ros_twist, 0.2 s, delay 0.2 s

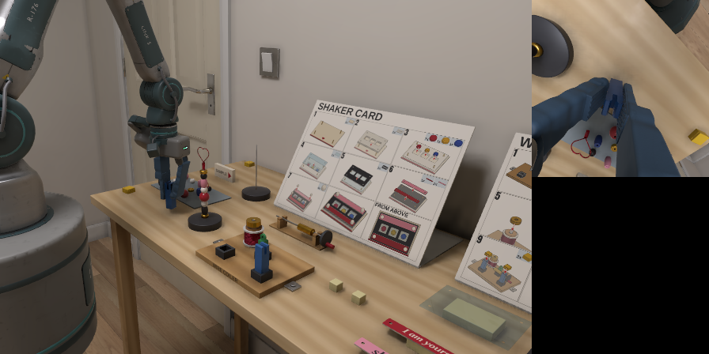R 365 160 850, 0 0 -100, -66 75 0, 17. Base. Camera 177 -872 1245, 38 87 -32, 92 -40 2

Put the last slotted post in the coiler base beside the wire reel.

twist: {linear: {x: 0.000, y: 0.000, z: 0.013}, angular: {x: 0.00, y: 0.00, z: 0.00}}
gripper: {position: 0.000}
cmd_vel: {linear: {x: 0.000, y: 0.000}, angular: {z: 0.00}}
